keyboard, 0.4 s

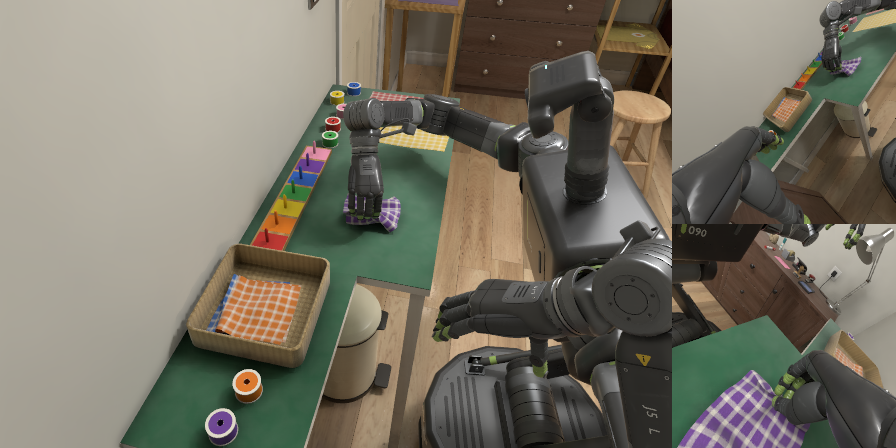R 78 732 860, 0 100 0, 4 0 -100, 0, tips 18 39 125, 21 54 124, 4 50 121, -12 60 122, -28 62 109. L 193 515 351, 0 100 0, 81 0 -59, 96, tips 15 12 123, 21 -106 124, 4 -106 125, -13 -107 122, -28 -104 102. Base. Camera 1598, 0 67 75, 100 1 0

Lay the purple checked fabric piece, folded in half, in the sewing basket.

R> a4 f16 s20 e1
